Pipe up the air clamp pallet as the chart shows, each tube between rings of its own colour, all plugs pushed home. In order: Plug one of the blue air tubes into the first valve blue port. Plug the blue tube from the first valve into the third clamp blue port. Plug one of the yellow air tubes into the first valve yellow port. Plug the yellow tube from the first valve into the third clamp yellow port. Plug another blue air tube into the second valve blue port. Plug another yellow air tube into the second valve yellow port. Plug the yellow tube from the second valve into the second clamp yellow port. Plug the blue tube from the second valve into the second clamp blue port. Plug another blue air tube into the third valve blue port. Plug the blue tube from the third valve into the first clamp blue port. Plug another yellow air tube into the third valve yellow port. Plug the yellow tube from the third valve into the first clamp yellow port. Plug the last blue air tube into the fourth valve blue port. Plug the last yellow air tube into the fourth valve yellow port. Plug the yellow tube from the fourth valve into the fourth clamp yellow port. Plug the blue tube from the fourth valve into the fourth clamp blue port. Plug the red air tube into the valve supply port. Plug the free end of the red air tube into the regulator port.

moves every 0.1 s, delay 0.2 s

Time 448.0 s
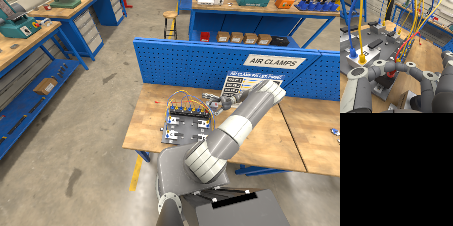C559 R570695381407532482473472592000t500487660i530611667m500505660r470611667e600600337

hold
Rt500515489i500499501m500478487r500498501
hold
R501518500t500516489i500498501m500477486r500499501
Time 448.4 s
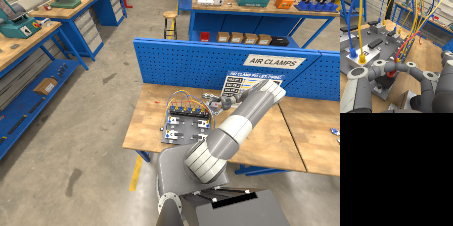C559 R570695381407533482472472592000t500487660i530610668m500506659r470609668e600599337

R501519500
Ri500498501m500476485r500498501
R501519499500499500500t500517488m500475484r500498501
hold
Rt500518487i500498501m500474483r500499501
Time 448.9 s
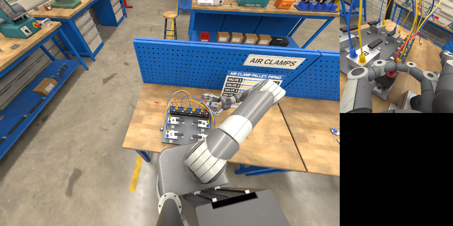C559 R570695381407533483472472592000t500487660i530608669m500506659r470608669e600599337

hold
R501521500i500498501m500473482r500498501
R501522500
Rt500519486i500498501m500472481r500498501
hold
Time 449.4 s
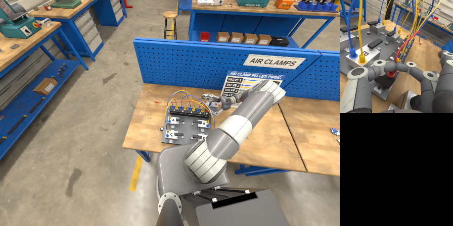C558 R571695382407533483473472592000t500487660i530606670m500506659r470605671e600600338

Rt500520485i500498501m500470479r500499501
hold
Rt500521484i500498501m500469478r500498501
R501524500
R501525500
R501502504499500500500t500522483i500498501m500468476r500499501
hold
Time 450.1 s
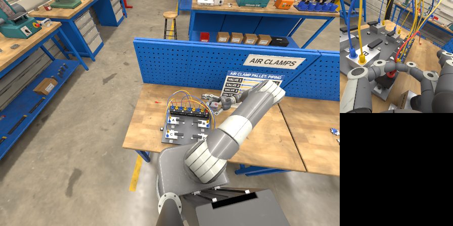C558 R571695382407533483473472592000t500487660i530603672m500506659r470603672e600600338

Rt500523482i500498502m500468475r500498501
Rm500467474
Ri500498501m500467473
Rt500524481i500498501m500466473r500499501
